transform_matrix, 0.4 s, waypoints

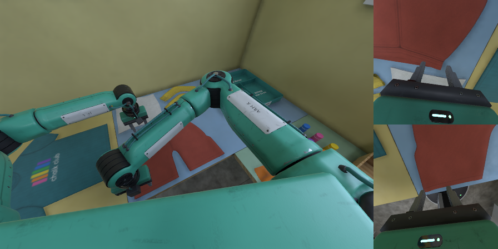R 257 149 63, -1 -1 -100, 26 -97 0, 56. L 548 178 55, 0 0 -100, -32 95 0, 54. Base. Head -8 52. Camera 129 -8 584, 61 -9 -79, -14 -99 0
right matrix: 0.967 0.256 -0.008 0.257 0.256 -0.967 -0.006 0.149 -0.010 0.004 -1.000 0.063; gripper: 0.056
left matrix: -0.948 -0.319 0.000 0.548 -0.319 0.948 -0.004 0.178 0.001 -0.004 -1.000 0.055; gripper: 0.054
base: 0.000 0.000 0.000
head: -0.138 0.907

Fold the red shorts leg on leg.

right matrix: 0.945 0.327 -0.007 0.245 0.327 -0.945 0.001 0.181 -0.007 -0.004 -1.000 0.049; gripper: 0.052
left matrix: -0.945 -0.328 0.000 0.549 -0.328 0.945 0.004 0.184 -0.001 0.003 -1.000 0.047; gripper: 0.057
base: 0.000 -0.001 0.000
head: -0.144 0.905
